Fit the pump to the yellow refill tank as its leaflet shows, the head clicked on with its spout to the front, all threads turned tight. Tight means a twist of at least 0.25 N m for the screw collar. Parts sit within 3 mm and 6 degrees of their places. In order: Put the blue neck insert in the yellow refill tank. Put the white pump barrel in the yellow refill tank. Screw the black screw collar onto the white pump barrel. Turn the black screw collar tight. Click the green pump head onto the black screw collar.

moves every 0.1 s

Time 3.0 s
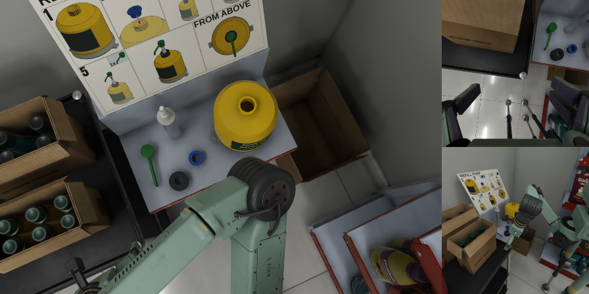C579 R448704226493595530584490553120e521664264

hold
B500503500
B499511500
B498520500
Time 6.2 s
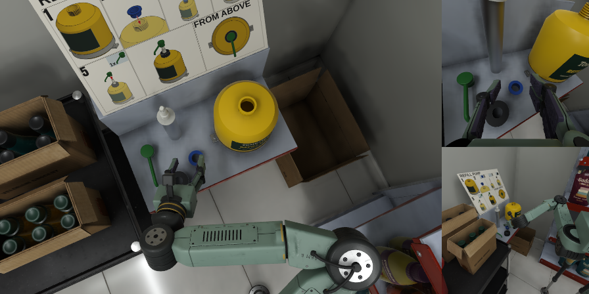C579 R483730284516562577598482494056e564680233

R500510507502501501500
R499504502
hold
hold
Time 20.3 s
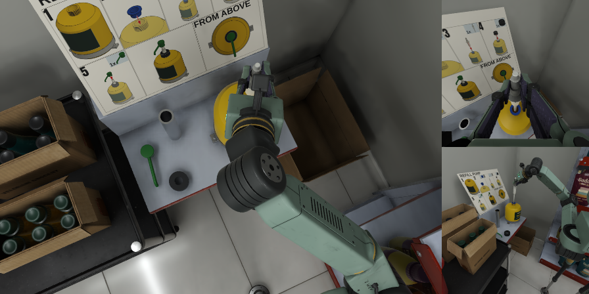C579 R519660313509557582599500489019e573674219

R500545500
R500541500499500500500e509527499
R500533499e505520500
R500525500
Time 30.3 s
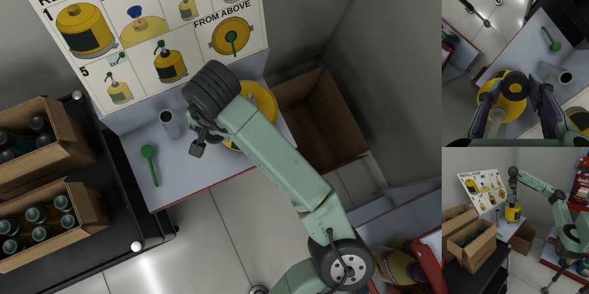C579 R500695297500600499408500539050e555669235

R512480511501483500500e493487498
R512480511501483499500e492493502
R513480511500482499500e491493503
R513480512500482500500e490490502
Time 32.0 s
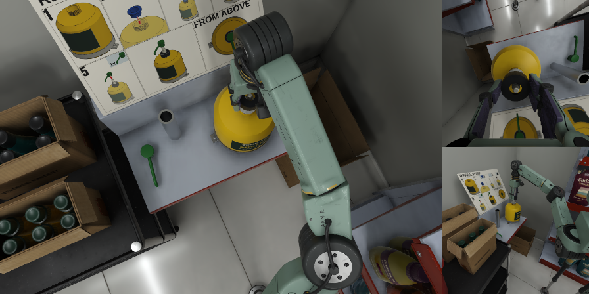C579 R519689315501600500402501482050e549663237

R499517500
R500520500
R500518500500502501500
R500514500500508501500
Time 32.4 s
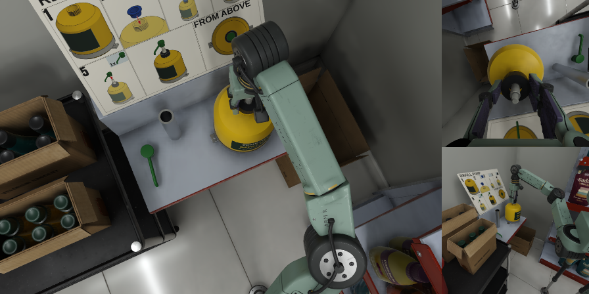C579 R519696315501600500402501482050e552667237

R500510500500515500500
R500506500500519500500
R500504500500520500500
R500503500500519500500
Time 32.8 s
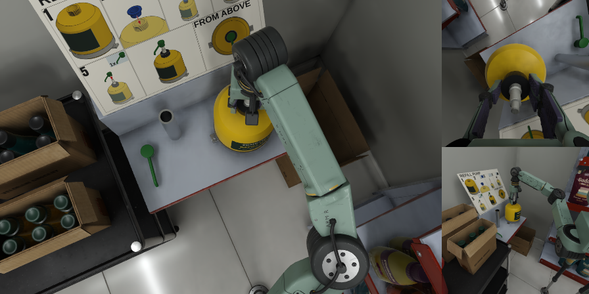C579 R519700315500600500400500506050e553668236

R500503500500519500500
R500502500500519500500
R500502500500518500500
R500502500500511500500
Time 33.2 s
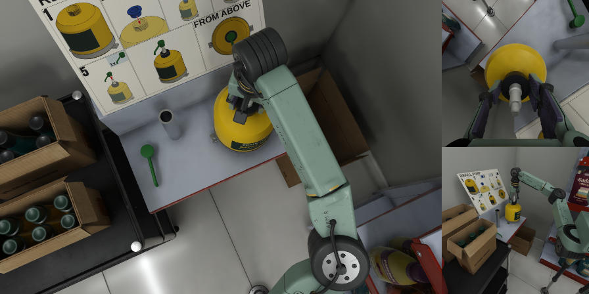C579 R519700315500600500406500534050e554667236

hold
hold
R500502500500522500500
R500503500500544500500
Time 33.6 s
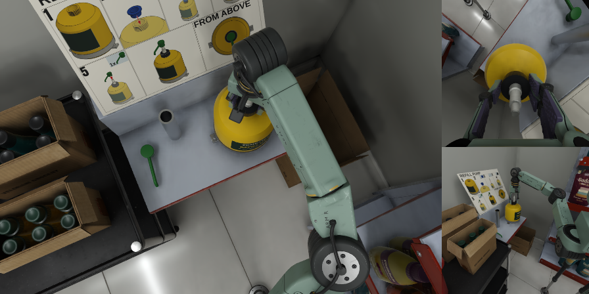C579 R519700315500600500414500551050e553666235

R500503500500552500500
R500503500500553500500
R500503500500554500500e501500499
R500503500500553500500
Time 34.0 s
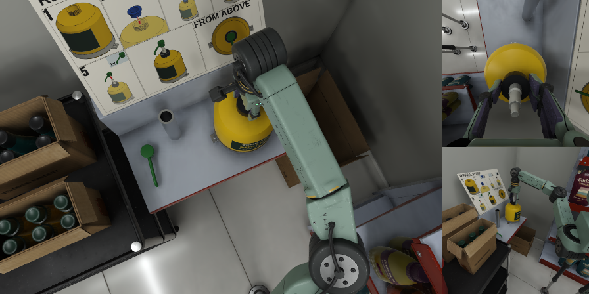C579 R519701315500600500467500594050e553664235

R500503500500552500500
R500503500500552500500e502503500
R500503499500553500500
R500503499500553500500e502500499
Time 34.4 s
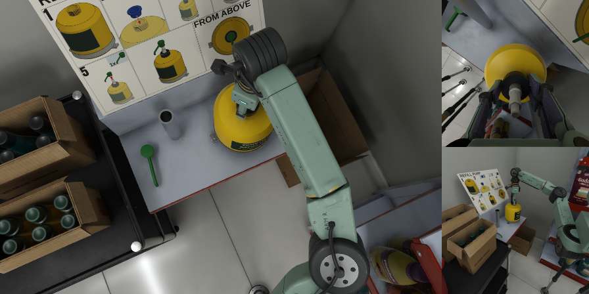C579 R519701315500600500554500584050e553664234

R500503499500552500500e503505501
R500503499500552500500
R500503499500553500500
R500503499500553500500e502503500
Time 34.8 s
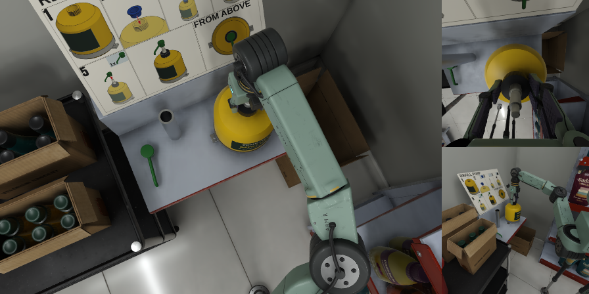C579 R519701315500600500595500531050e553663234

R500503499499552500500
R500503499499552500500e500500500
R500503499500552500500e503504501
R500503499499552500500
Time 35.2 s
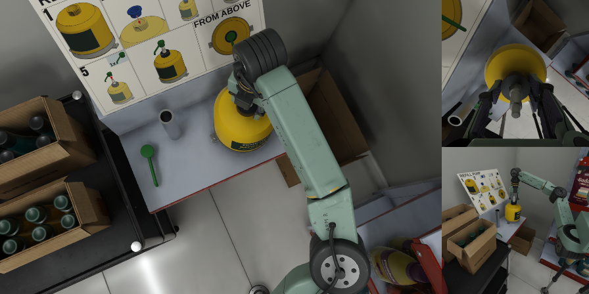C579 R519701315500600501583500444050e553664234

R500503499499552501500
R500503499500553500500e502503500
R500503499500552500500
R499503499500552501500
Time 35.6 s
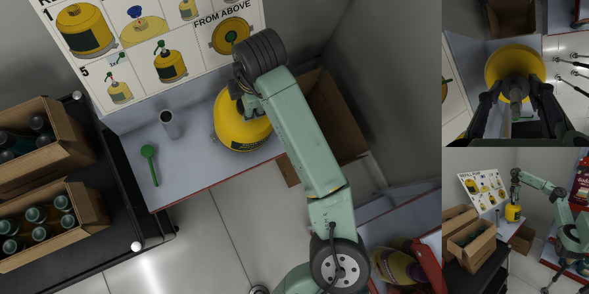C579 R519701315500600501528500404050e553664234

R499503499500552501500e502504501
R499503499500553501500
R499503499500553500500e501500499
R499503499500549500500e501501500
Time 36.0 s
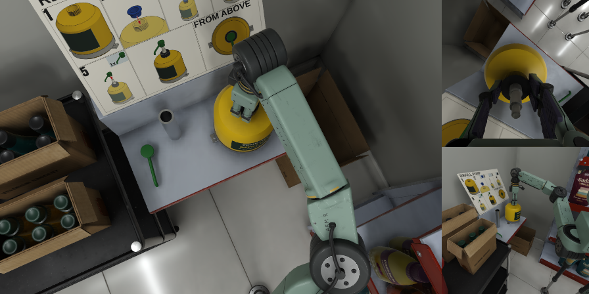C579 R519701315500600500452500412050e553664234

R499503499500531500500
hold
hold
R499502499500500500500
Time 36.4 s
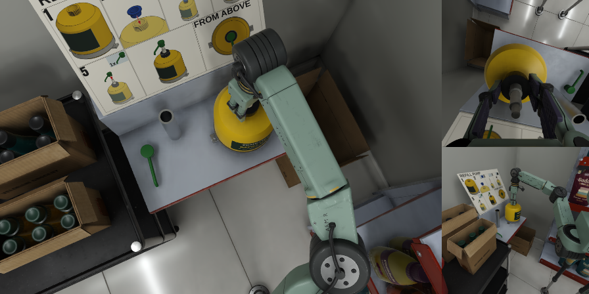C579 R519701315500600500423500436050e553664234

hold
R499503499500500500510
hold
hold
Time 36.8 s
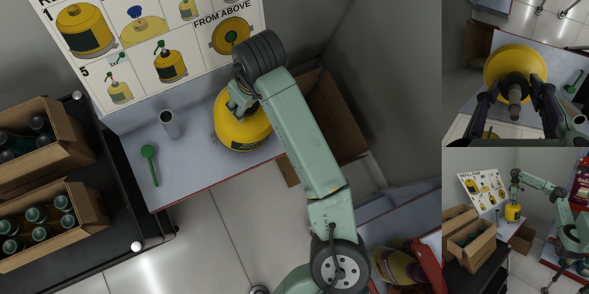C579 R519702314500600500423500437058e553664234

R500500500
R500499500500496500500
R500500500500478500500
R500500500500458500500
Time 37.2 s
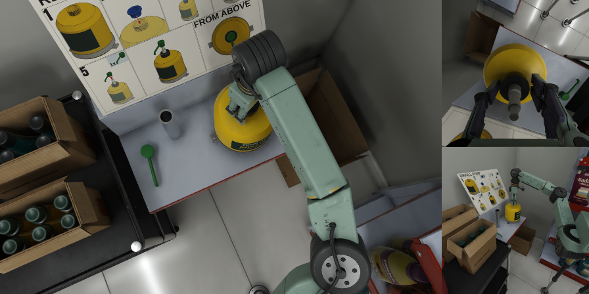C579 R519702314500600500433500426060e553664234

R500500501500451500500
R500500500500448500500
R500500500500449500500
R500500500500448500500
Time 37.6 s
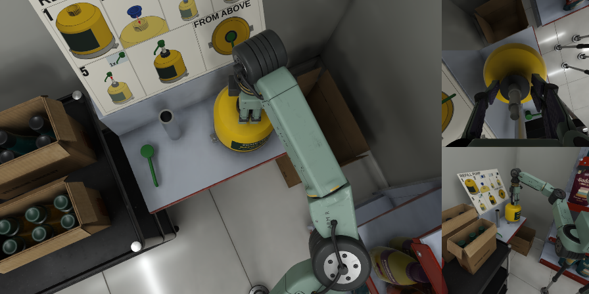C579 R519702315500600500514500401060e554668236

R500501500500448500500
R500501500500450500500
R500500500500449500500
R500500500500448500500
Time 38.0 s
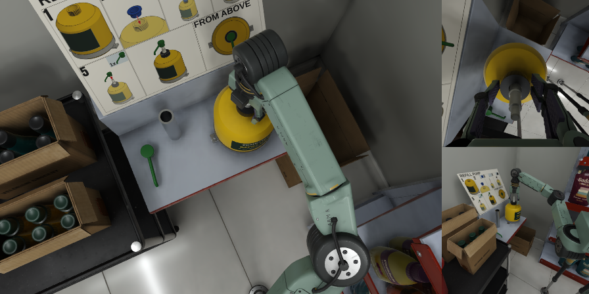C579 R519702314499600500580501440060e555671237

R500500500500449500500
R500500500500449500500
R500500500500448500500e500501500
R500500500500449500500
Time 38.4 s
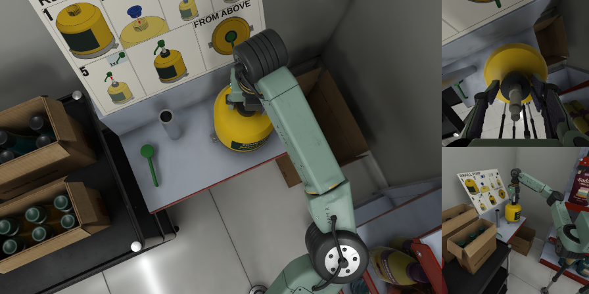C579 R519702315499600500599501513060e555672238

R500500500500448500500
R500500500500449500500
R500500500500448500500e500499499
R500500500500450500500e499492497
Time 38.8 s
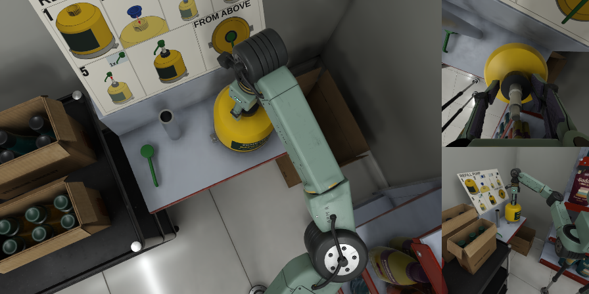C579 R519702314500600499561501579060e554673238

R500500500500449500500
R500500500500448500500
R500501500500448500500
R500500500500448500500e500497499
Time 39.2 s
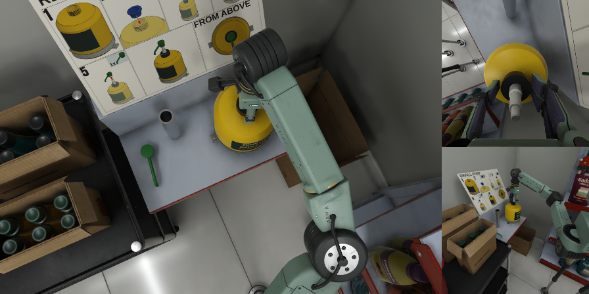C579 R519702314500600499488500599060e554673238

R500500500500448500500e500493497
R500499500500448500500
R500500500500450500500
R500500500500450500500
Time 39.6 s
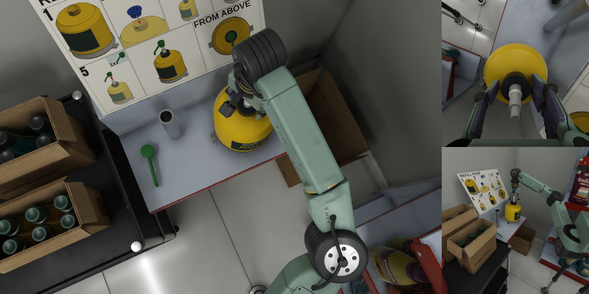C579 R519702314500600500427500569060e554673238

R500500500500449500500e500496498
R499500500500448500500
R500500500500447500500
R500501500500451500500
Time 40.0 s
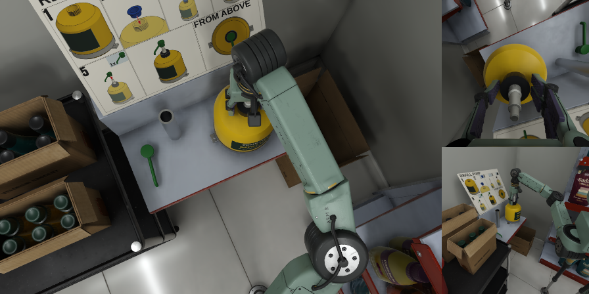C579 R519702314500600500400500497060e554673238

R500500500500470500500
R500500500
hold
hold
R500500500500500500480
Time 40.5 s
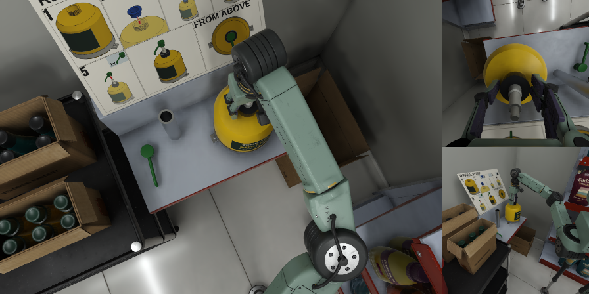C579 R519702315500600500404500471060e555674238

hold
hold
hold
hold
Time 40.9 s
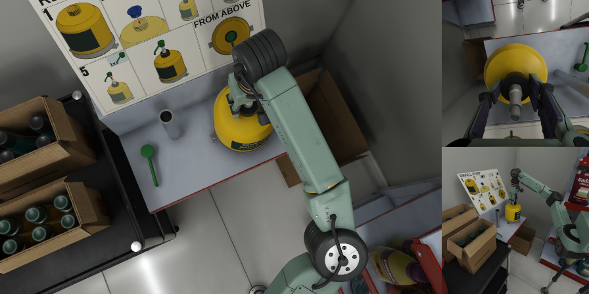C579 R519702315500600500404500471051e555674238

hold
R499500500500504500500
R499500500500522500500
R499500500500541500500
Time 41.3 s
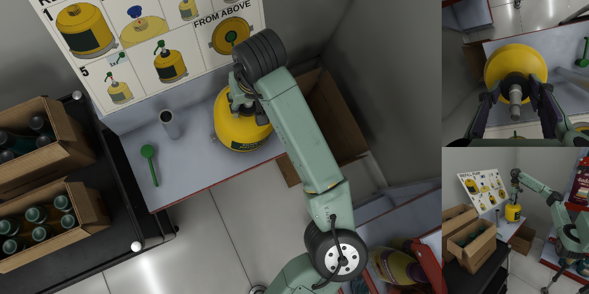C579 R519702315500600500401500485050e555673238

R500500500500549500500
R500500500500551500500e500492495
R500500500500552500500
R500500500500552500500
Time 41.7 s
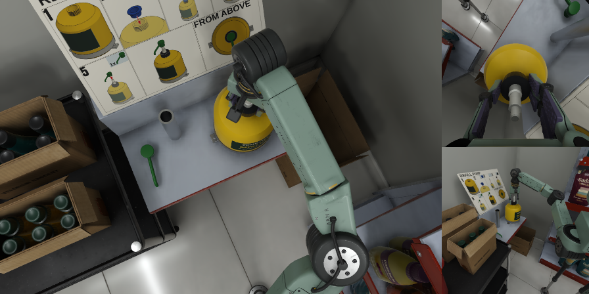C579 R519702315500600500418500558050e554670237

R500500500500551500500
R500500500500552500500
R500500500500552500500
R500500500500551500500
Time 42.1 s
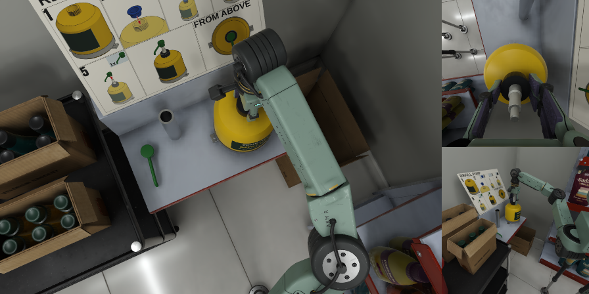C579 R519702315500600500483500599050e554667236

R500500500500551500500
R501500499500551500500
R501500499500551500500
R501500499500551499500e500500500
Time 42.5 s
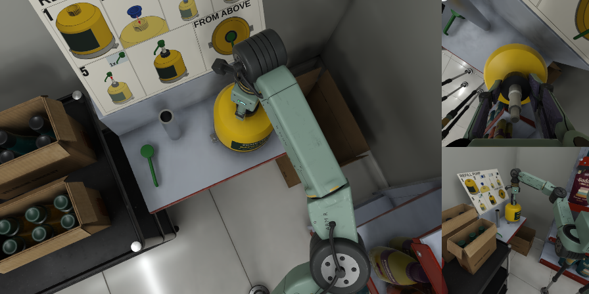C579 R519702315499600500557500582050e553664234

R500500499500551499500
R500500499500552500500e501501500
R500500499500551500500e501503501
R500500499500552500500
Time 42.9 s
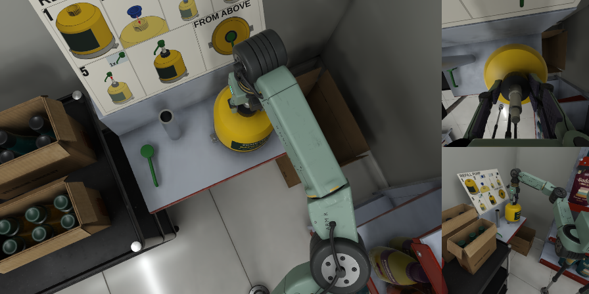C579 R519702315500600500598500518050e553665235

R500500498500551500500
R500500498500552500500e502502501
R500500498499551500500
R500500498499552500500e500499500
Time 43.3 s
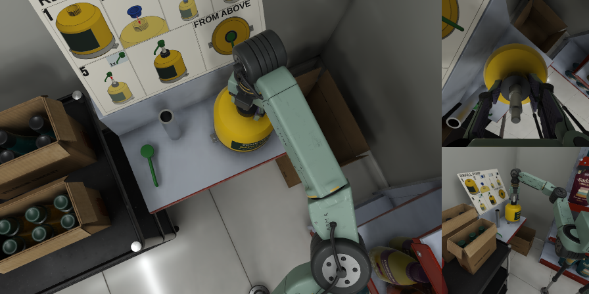C579 R519702315500600501583500444050e554664234

R500500498500551500500e501503501
R499500498500551500500
R499500499500552500500e499499500
R499500499500551501500e501503502
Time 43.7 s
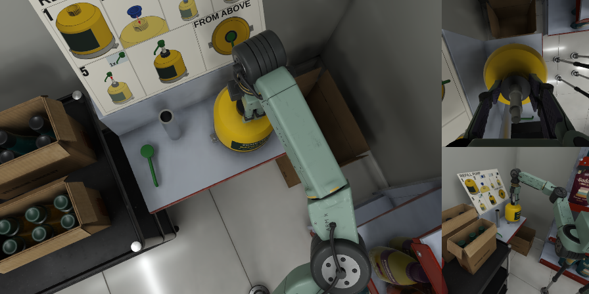C579 R519702315500600501519500402050e553664234

R499500499500551501500
R499500499500552500500
R499500499500551500500e501503501
R499500499500547500500
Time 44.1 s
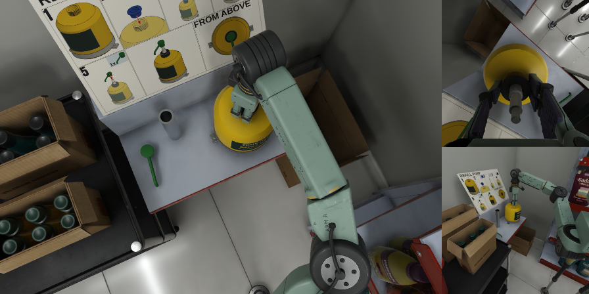C579 R519702315500600500445500416050e553664234

R499500499500530500500
R499500500500510500500
hold
R499500500500500500500
hold
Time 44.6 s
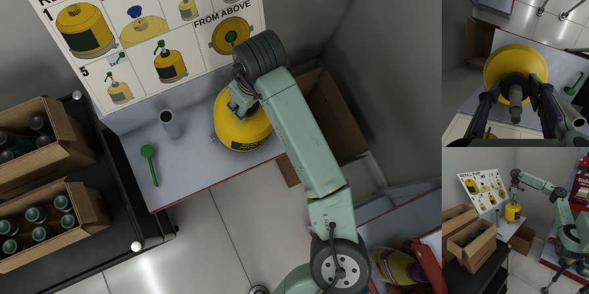C579 R519702315500600500424500435050e553664234

R499500500500500500510
hold
hold
hold
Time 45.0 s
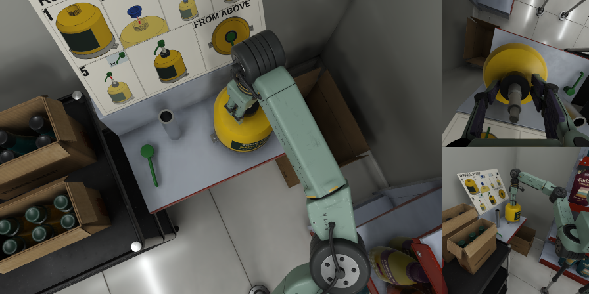C579 R519702315500600500424500435060e553664234

R500500500500496500500
R500500500500478500500
R500500500500459500500
R500501500500451500500
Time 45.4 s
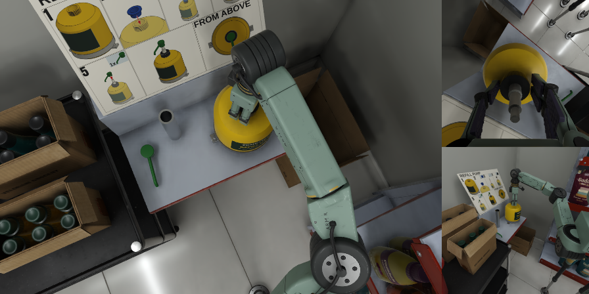C579 R519702315500600500450500414060e554665235

R500500500500449500500e503511504
R501500500500448500500
R500500500500449500500
R500500500500448500500
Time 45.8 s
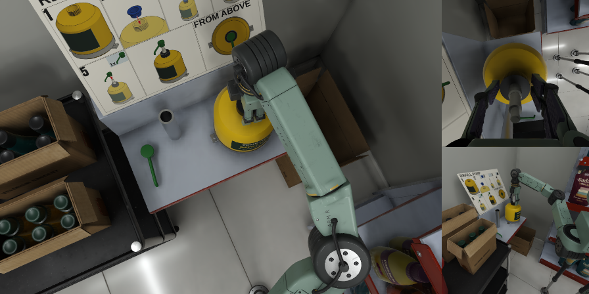C579 R519702315500600500525500403060e555670236

R500500500500449500500
R500500500500448500500
R500500500500449500500
R500500500500450500500
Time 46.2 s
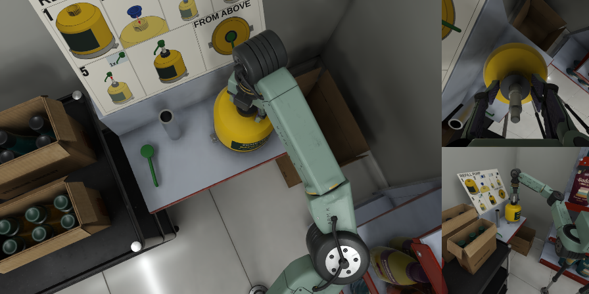C579 R519702315500600500586501449060e555672237

R500501500500449500500
R500500500500448500500e499497499
R500500500500449500500
R500499500500449500500
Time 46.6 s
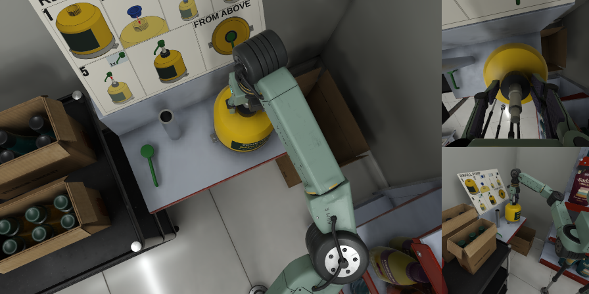C579 R519702315499600500594501533060e555672238

R500500500500449500500
R500500500500448500500e500498499
R500500500500448500500e500494497
R500500500500449500500
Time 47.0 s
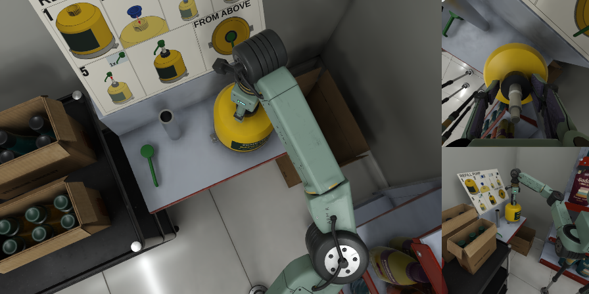C579 R519702315500600500543500590060e555672238

R500501500500450500500
R500500500500448500500
R500500500500448500500e500496498
R500500500500449500500
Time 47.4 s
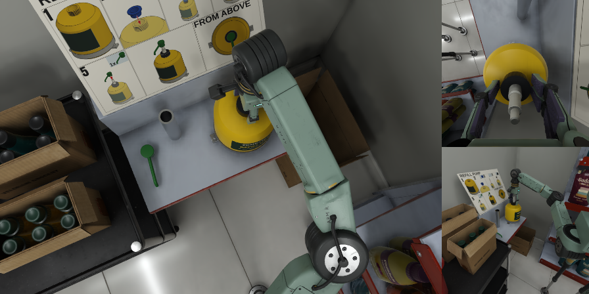C579 R519703315500600500467500594060e555673238

R500500500500449500500
R500500500500450500500
R500500500500449500500e500500499
R500500500500449500500e500493496
